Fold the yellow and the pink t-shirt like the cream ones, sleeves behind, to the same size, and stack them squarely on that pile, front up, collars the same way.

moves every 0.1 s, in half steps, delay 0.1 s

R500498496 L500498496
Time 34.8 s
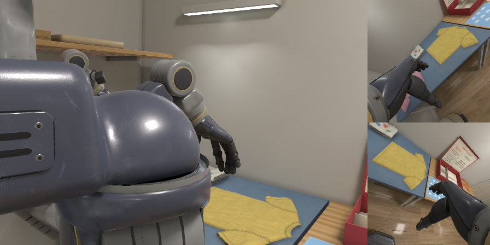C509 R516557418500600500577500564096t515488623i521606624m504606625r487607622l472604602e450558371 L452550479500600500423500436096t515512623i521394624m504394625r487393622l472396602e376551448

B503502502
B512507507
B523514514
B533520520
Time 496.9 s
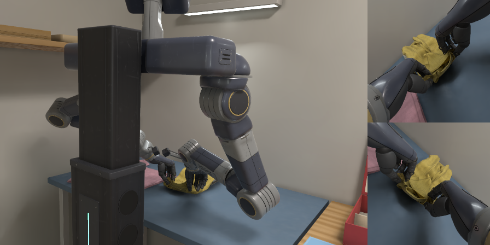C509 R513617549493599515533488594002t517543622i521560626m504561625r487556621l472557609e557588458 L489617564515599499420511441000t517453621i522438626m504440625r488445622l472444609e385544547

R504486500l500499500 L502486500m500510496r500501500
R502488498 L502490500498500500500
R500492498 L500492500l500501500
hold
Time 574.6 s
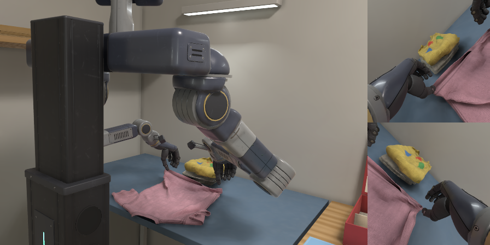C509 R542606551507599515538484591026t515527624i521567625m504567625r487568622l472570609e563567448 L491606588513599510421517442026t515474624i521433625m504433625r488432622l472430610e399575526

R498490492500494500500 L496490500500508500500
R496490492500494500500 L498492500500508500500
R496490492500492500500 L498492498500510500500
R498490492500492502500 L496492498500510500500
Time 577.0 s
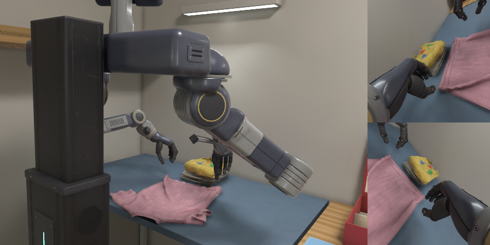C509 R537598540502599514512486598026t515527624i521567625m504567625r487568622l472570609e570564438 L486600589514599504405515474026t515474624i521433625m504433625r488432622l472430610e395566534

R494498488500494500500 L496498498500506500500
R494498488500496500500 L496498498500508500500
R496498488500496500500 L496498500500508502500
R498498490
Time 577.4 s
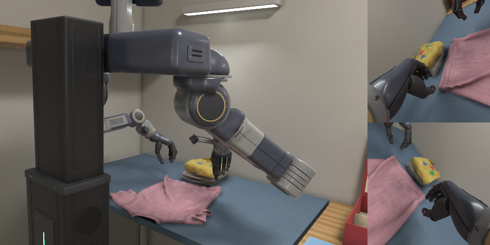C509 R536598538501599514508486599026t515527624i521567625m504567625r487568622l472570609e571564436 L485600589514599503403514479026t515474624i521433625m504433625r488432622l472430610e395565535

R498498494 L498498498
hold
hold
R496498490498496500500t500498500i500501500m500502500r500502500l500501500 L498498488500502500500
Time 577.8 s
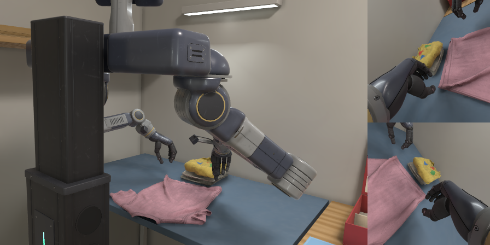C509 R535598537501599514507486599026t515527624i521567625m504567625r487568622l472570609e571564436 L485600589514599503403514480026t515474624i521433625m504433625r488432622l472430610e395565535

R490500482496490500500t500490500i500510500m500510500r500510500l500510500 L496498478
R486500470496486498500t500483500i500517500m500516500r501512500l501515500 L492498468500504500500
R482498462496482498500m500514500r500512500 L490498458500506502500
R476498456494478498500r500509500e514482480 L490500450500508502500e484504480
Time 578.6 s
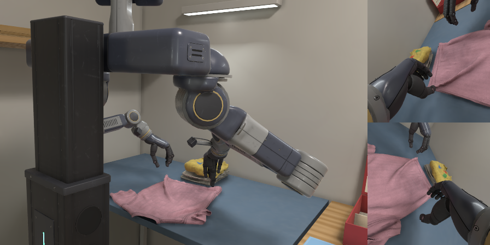C509 R527598522502600506479495598060t515509624i521584625m504584625r487585622l473587609e576558429 L481601572512599502401512489026t515474624i521433625m504433625r488432622l472430610e388569525

R476504454492472498500 L488504450500510502500
R478504456492472496500 L488506450500510502500
R480504456490472496500 L488506452500508504500
R482504460490472496500 L490508456500508502500e488500482
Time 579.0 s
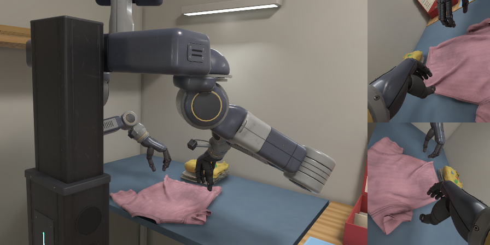C509 R523599512505600500458502591060t515509624i521584625m504584625r487585622l473587609e578554426 L478602561510600501401510496026t515474624i521433625m504433625r488432622l472430610e386571519

R482506462492472498500 L490508458498510502500e488500484
R484506464492472498500 L488508460498510504500e492502484
R484506466492472496500 L490510462500510504500e492504484
R486508466492472496500 L490512464500510502500e492502484
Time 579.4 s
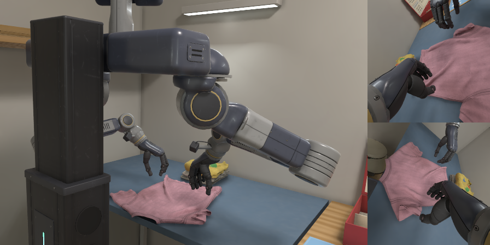C509 R519600504508600495440509579060t515509624i521584625m504584625r487585622l473587609e580551426 L476604552507600500400507503026t515474624i521433625m504433625r488432622l472430610e383572514

R486510468490472496500 L492512466500510502500
R488510470490472496500e506482516 L492512468500508502500
R490514472492474496500e506484514 L492516470500508502500
R492522474494476496500 L492524474500508502500
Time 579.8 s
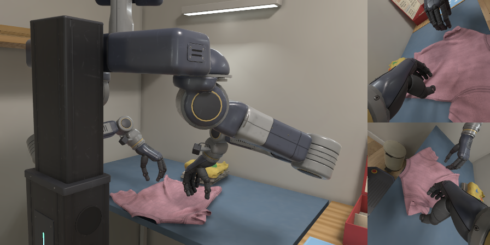C509 R517603497513599490424516563060t515509624i521584625m504584625r487585622l473587609e581547428 L474608545506600499401506510026t515474624i521433625m504433625r488432622l472430610e382572510

R492530476494480496500 L492530476500508502500
R494540480496484496500 L494532480500508502500
R496546484498486496500 L496532484500506502500
R496538488498488496500 L496526488500504502500
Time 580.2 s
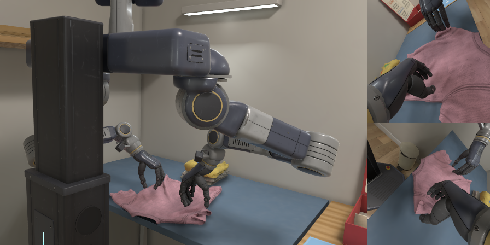C509 R515611492518598489416521551060t515509624i521584625m504584625r487585622l473587609e580549430 L473615541504600499401504517026t515474624i521433625m504433625r488432622l472430610e381573507

R498526492498492496500 L498516492
R498512494 L500508496500502500500
hold
R500500498
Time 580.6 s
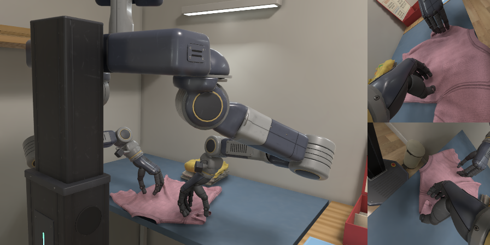C509 R515616491520597489414523546060t515509624i521584625m504584625r487585622l473587609e580550430 L472618539504600499402504518026t515474624i521433625m504433625r488432622l472430610e381574506

L498498498
hold
R500502498 L500502498
R500504498 L500506498
R500504498 L500508498
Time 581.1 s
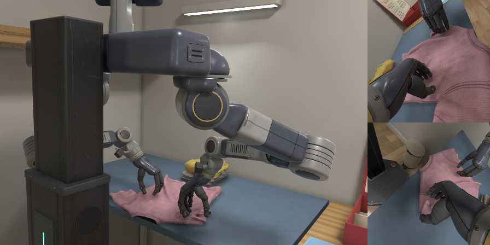C509 R515616491520597489414523546060t515509624i521584625m504584625r487585622l473587609e580550430 L472619539504600499402504518026t515474624i521433625m504433625r488432622l472430610e381574506

L498506498
L498506498
R498502498 L500504498
L500502498
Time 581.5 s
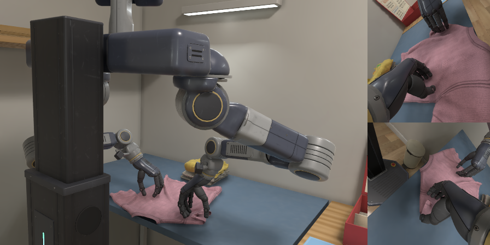C509 R515617491520597489414523546060t515509624i521584625m504584625r487585622l473587609e580551430 L472620539504600499402504518026t515474624i521433625m504433625r488432622l472430610e381574506

L500502498
L500504498
L500504498
R498502498 L498504498
R494502498500502500500 L496504500500502500500
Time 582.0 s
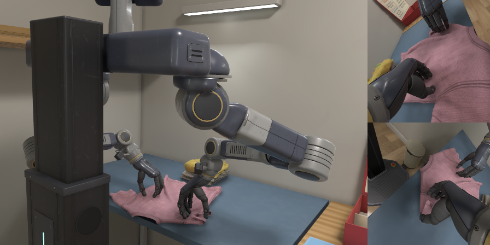C509 R515617491520597489414523546060t515509624i521584625m504584625r487585622l473587609e580551430 L472620539504600499402504518026t515474624i521433625m504433625r488432622l472430610e381574506

R488500496 L492502500500504500500
R484500494500504500500 L490502500500504500500t501501500
R484502494 L488502500500504500500
R482504492500504500500 L488504500500504500500t501503500
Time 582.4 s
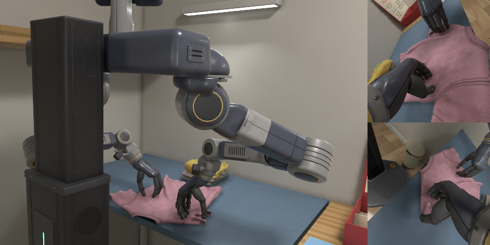C509 R513618490520597488416523548060t515509624i521584625m504584625r487585622l473587609e579552431 L471621540504600499402504521024t515472624i521433625m504433625r488432622l472430610e381573506

R482502492500504500500 L488504500500504500500
R484502494502504500500 L488502500500504500500t500504501
R484504494502504500500 L488504500500504500500
R484502494500504500500 L488504500500504500500t500504501
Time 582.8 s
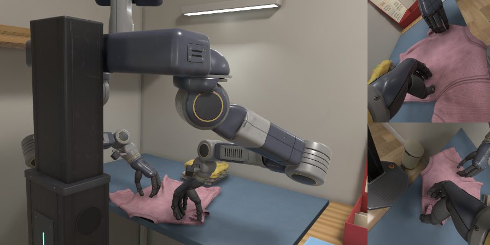C509 R509618489520597488417523551060t515509624i521584625m504584625r487585622l473587609e578555431 L469621540504600499403504524025t515472624i521433625m504433625r488432622l472430610e380573506

R484502494500504500500 L486504500500504500500
R484504494500504500500m500501500 L488504500500504500500t500505501
R486504494 L490504500
R490504494498502500500m500502500 L492504500500502500500t500505502
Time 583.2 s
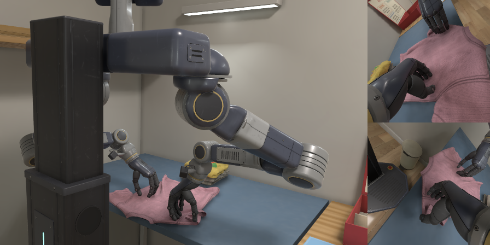C509 R506619488519597488419522554059t515509624i521583625m504583625r487585622l473587609e577556432 L467621540504600499404504527024t515472624i521433625m504433625r488432622l472430610e379572505

L494504500t500506502
hold
Ri500502501
Ri500503501m500503501
Lt500506501
Lt500506500
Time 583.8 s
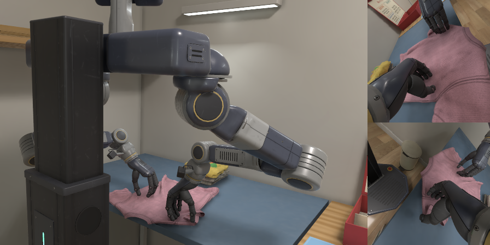C509 R505619487518598487419522554060t515509624i520583626m504584625r487585622l473587609e576557432 L467620540504600499404504527025t515473625i521433625m504433625r488432622l472430610e379572505

hold
Lt500506500
Ri501504499
hold
hold
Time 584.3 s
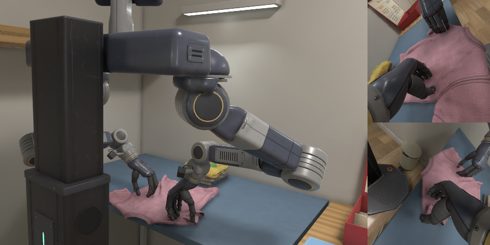C509 R505619487518598487419522554060t515509624i521584625m504584625r487585622l473587609e576557432 L466621540504600499404504527027t515474624i521433625m504433625r488432622l472430610e379572505

Ri501503500
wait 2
R498504498 L496504498t501504501
R496504496 L494504498500502500500
R492504494i500502500 L492504498
R490504492500502498500 L490504496
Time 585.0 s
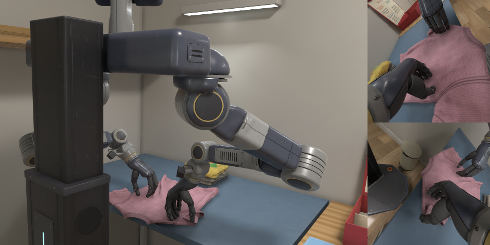C509 R504619487518598487419522554061t515509624i521585625m504584625r487585622l473587609e576557432 L466621540504600499404504528027t515474624i521433625m504433625r488432622l472430610e378571505

R490504492i500501500 L490504496498502500500
R492504492 L490504496
R494504492i500501501 L492504496t501503501
R494504494 L494504496
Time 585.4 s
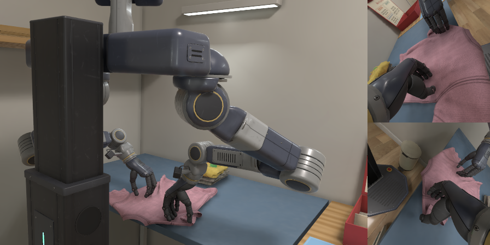C509 R502619486518598488420522555061t515509624i521585625m504584625r487585622l473587609e575558432 L464620539504600498404504529027t515475624i521433625m504433625r488432622l472430610e377571504

L496504498500502500500
R498506496498500498500i500501500m500502500 L496504498t501503501
hold
Ri501501500
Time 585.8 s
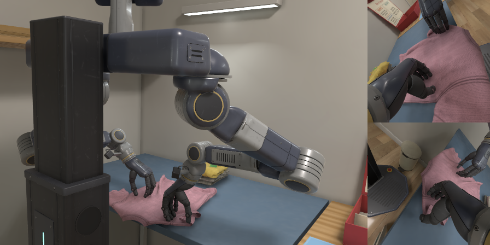C509 R501619486518598488420522556060t515509624i520584626m504585625r487585622l473587609e575559432 L464620539504600499405504529026t515474625i521433625m504433625r488432622l472430610e377571504

hold
Ri501502500 Lt502503501
R500500498500500500500i501502500
R502498498
R506496498498496498500
R510494498496494498500
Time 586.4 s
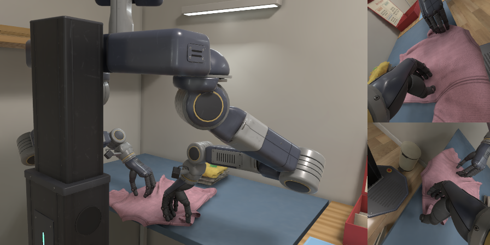C509 R502618486518598488420522555062t515509624i521586626m504586625r487585622l473587609e576558432 L464620539504600499405504529026t515474625i521433625m504433625r488432622l472430610e377571504

R510492500498494498500i500499500m500499500
R512492500500492498500m500498500
R516494498500492500500 Lt502503500
R518498496
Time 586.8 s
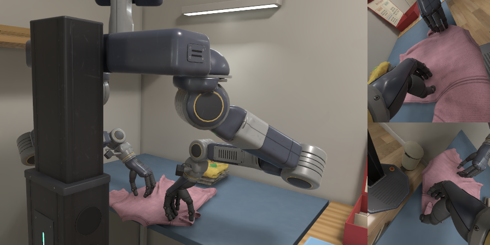C509 R504617486520597488417523550061t515509624i521585626m504585625r487585622l473587609e577555432 L464620539504600499405504529026t515474625i521433625m504433625r488432622l472430610e377571504

R518500494
R520500492
R522500490
R522500490
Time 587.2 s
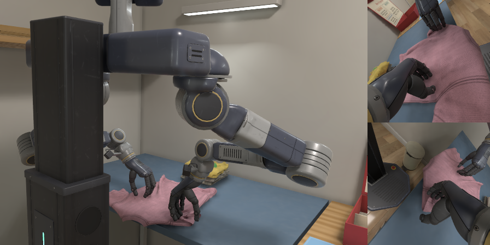C509 R509617485520597488416523550061t515509624i521585626m504585625r487585622l473587609e579553428 L464620539504600499405504529026t515474624i521433625m504433625r488432622l472430610e377571504

R520500490
R520500492500498500500
R522498492
R522500492502496502500
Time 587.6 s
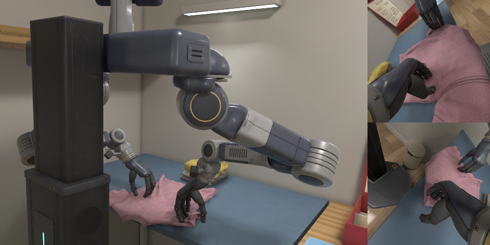C509 R514617483520597488416523549061t515509624i521585626m504585625r487585622l473587609e580551423 L464620539504600499405504529026t515474624i521433625m504433625r488432622l472430610e377571504

R520500492502494502500
R522500494500494502500
R522500494500494502500
R522500494502494502500
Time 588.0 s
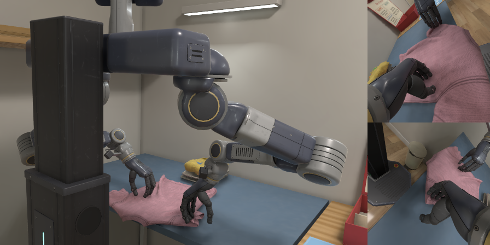C509 R519617482518598489414521546061t515509624i521585626m504585625r487585622l473587609e581548418 L464620539504600499405504529026t515474624i521433625m504433625r488432622l472430610e377571504

R520500494502494502500
R518502494502494502500
R516502496500496502500
R512500496500498502500e504488494
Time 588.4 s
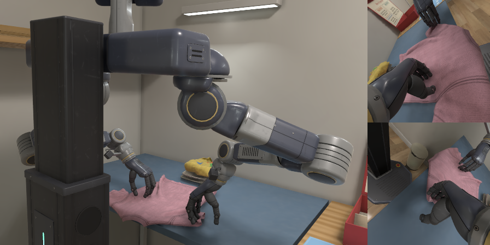C509 R523617481517598492411519542061t515509624i521585626m504585625r487585622l473587609e582547414 L464620539504600499405504529026t515474624i521433625m504433625r488432622l472430610e377571504

R508500496e504488496 Lt502502501
R504500498500498500500e500498498
hold
hold
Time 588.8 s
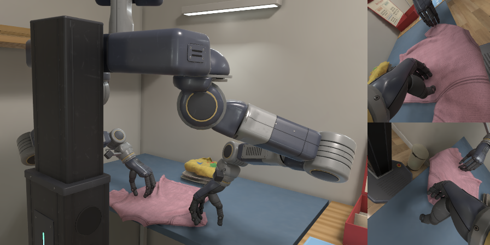C509 R525617480516598492411518541061t515509624i521585626m504585625r487585622l473587609e582546414 L464620539504600499405504529026t515474625i521433625m504433625r488432622l472430610e377571504

hold
hold
Lt501502500
R498500500
hold
R498500500
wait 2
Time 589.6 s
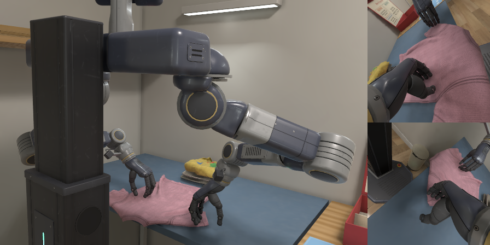C509 R525617481516598492411518541061t515509624i521585626m504585625r487585622l473587609e582546414 L464620539504600499405504529026t515474624i521433625m504433625r488432622l472430610e377571504

R500496500 L500490498t501506500i500496500m500496500r500496500l500496500e490486514
R498494500502498502500 L500476500t501508500i500495500m500495500r500495500l500495500e484472528
R498492500502498504500 L504464502500502500500t500505500e490476530
R500490500504498504500t500504500i500496500m500496500r500496500l500496500 L510458502502504500500t499501500e498484528
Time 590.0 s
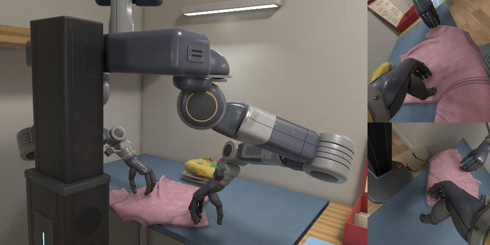C509 R525616481515599493410517540061t515509624i521585626m504585625r487585622l473587609e582546414 L464616539503600498405504530037t516480624i521428625m504428625r488428622l472426610e375566509

R500488500504498504500t500512500i500489500m500488500r500488500l500489500 L516466502502504500500t499498500
R500488500504498506500i500489500l500489500 L520478504502504502500
R500490502504496508500t501504500i500498500m500499500r500495500l500496500 L530484506502506502500
R498494504504496506500t501515497i499492498m500497499r500498500l500498500 L540486506502506502500
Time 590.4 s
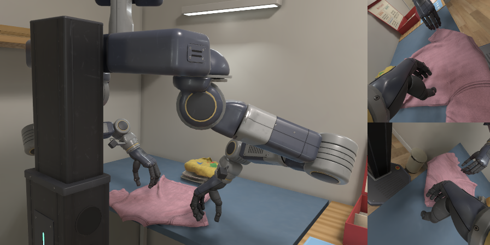C509 R525614482511599496408511539040t515519624i521575626m504574625r487574622l473576609e582546411 L469610541502600500406502534036t515479624i521428625m504428625r488427622l472425610e378565516

R498498504504496506500t501500500i500497500m500499500 L548490504502506502500
R500500506504496506500t501511498i500491499m500494499 L554492504502506502500
R500500508504496506500t499495501i500501500m500498500 L562492502502504502500
R498500508504496506500i500502500 L566492502504504500500
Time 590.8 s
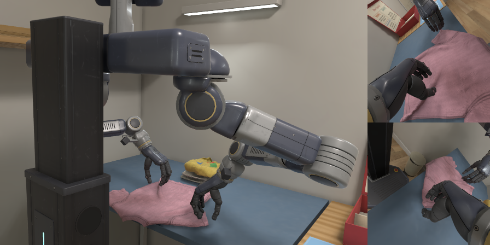C509 R524614484506600499407506536028t516527623i521569625m504571625r487573622l473575609e581547410 L481608542500600501407500538036t515479624i521428625m504428625r488427622l472425610e387565528

R498500508504496506500 L570492504504506500500
R498500510504494506500 L572492504502506502500
R498502512504494506500t500499500 L576494504502506502500e570486554
R500502512504496506500 L576496506504506500500e570484548
